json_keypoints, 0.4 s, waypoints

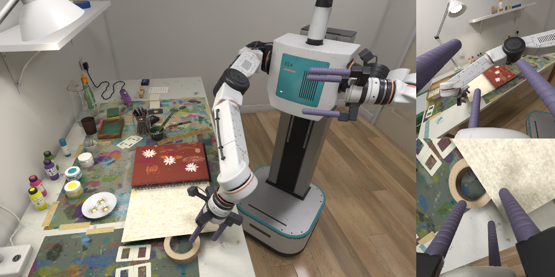R 798 10 58, 24 -31 -92, -58 -81 12, 72. L 476 136 459, 32 -94 -7, -95 -32 1, 116. Camera 1155 309 750, -64 -49 -59, -61 79 0
{"right": {"points": [769.7, 47.0, 168.5, 824.6, 47.3, 52.3, 771.4, -26.5, 63.2]}, "left": {"points": [438.0, 249.1, 467.1, 412.0, 113.9, 459.1, 540.8, 157.5, 458.2]}}

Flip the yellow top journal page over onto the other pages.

{"right": {"points": [755.6, 43.5, 151.6, 805.9, 30.4, 34.1, 742.8, -34.1, 50.0]}, "left": {"points": [437.9, 249.6, 467.1, 411.8, 114.4, 459.1, 540.6, 158.1, 458.4]}}
